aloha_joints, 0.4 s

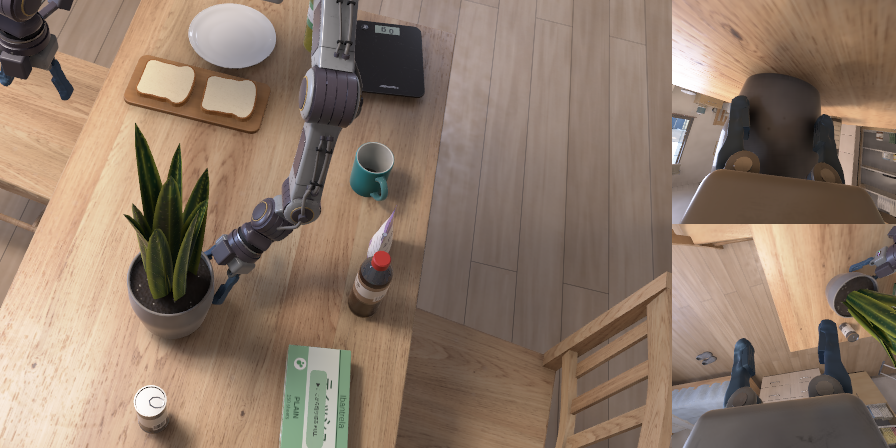R joints 146 15 43 97 56 -50 -15, 396 -150 435, 0 0 -100, 0 100 0, 72. L joints 78 11 10 66 -32 10 -62, 461 125 56, 46 -53 -71, 75 66 0, 72. Torso joints 716. Camera 1075 287 1365, -52 3 -85, -18 97 15
[1.359, 0.191, 0.171, 1.157, -0.560, 0.171, -1.086, 1.00, 2.557, 0.261, 0.746, 1.702, 0.974, -0.871, -0.267, 1.00, 0.716]

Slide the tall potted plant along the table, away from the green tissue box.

[1.316, 0.015, 0.268, 1.009, -0.388, 0.157, -0.971, 1.00, 2.557, 0.262, 0.745, 1.701, 0.974, -0.871, -0.269, 1.00, 0.716]
